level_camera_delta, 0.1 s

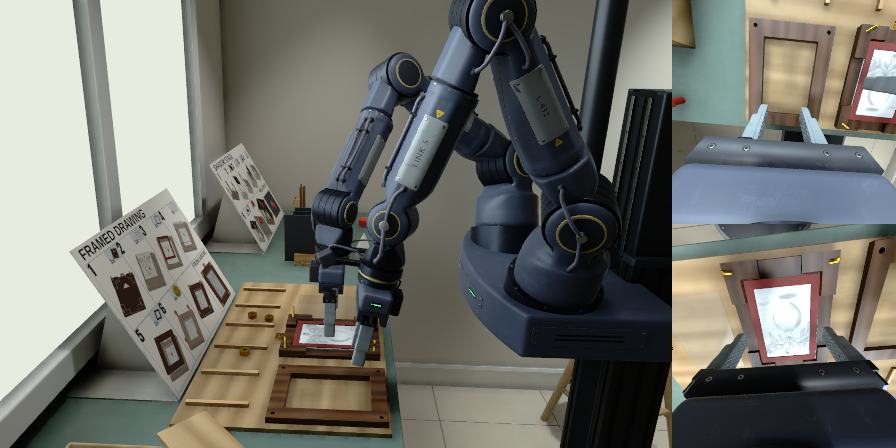R 0 489 953, -1 100 0, -5 0 -100, 110. L 46 447 755, -20 98 -2, 3 3 100, 46. Base. Camera 549, 1 30 96, 100 -2 0

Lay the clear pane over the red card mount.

R497476528494500512500 L500500500 B500500500
